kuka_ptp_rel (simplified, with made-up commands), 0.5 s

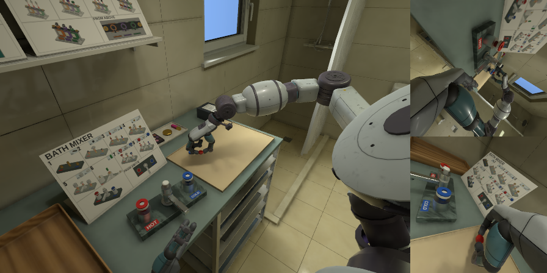R joints 144 53 -112 105 97 -44 2, 777 -170 885, 0 -1 -100, 68 74 -1, 8, tips 24 36 133, 26 76 135, 8 54 86. L joints 26 28 21 137 108 -71 114, 503 179 973, 7 -85 52, -45 44 78, 119, tips 21 14 152, 30 -130 154, 6 -130 154. Torso joints 287. Base. Camera 236 388 1504, 56 -61 -56, -75 -67 -1

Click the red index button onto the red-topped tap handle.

R: PTP_REL {A1 2.89, A2 -9.98, A3 0.86, A4 2.13, A5 -5.21, A6 -0.61, A7 15.59}
R: GRIP(5.2)
L: PTP_REL {A1 0.10, A2 0.06, A3 0.02, A4 0.04, A5 0.02, A6 0.03, A7 0.12}
SET_torso({t1 -0.9})
